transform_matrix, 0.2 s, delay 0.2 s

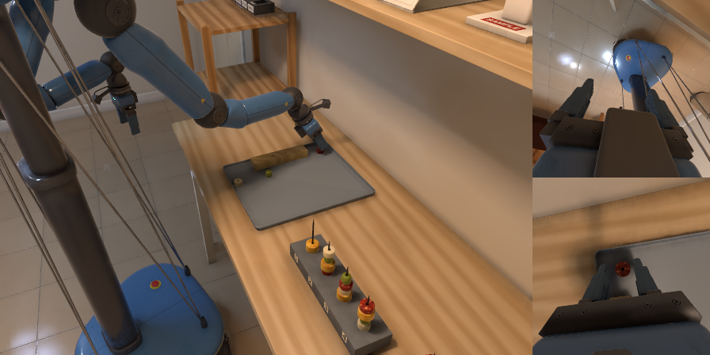R 699 -196 47, 48 -12 -87, -25 -97 0, 43. L 180 222 132, 0 0 -100, 0 -100 0, 94. Base. Camera -166 -1077 816, 46 65 -60, 80 -60 -4
right matrix: 0.839 -0.249 0.484 0.699 -0.217 -0.968 -0.123 -0.196 0.499 -0.002 -0.867 0.047; gripper: 0.043
left matrix: 1.000 0.000 0.000 0.180 0.000 -1.000 0.000 0.222 0.000 0.000 -1.000 0.132; gripper: 0.094
base: 0.000 0.000 0.000

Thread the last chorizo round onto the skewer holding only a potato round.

right matrix: 0.839 -0.250 0.484 0.705 -0.218 -0.968 -0.123 -0.197 0.499 -0.002 -0.867 0.026; gripper: 0.027
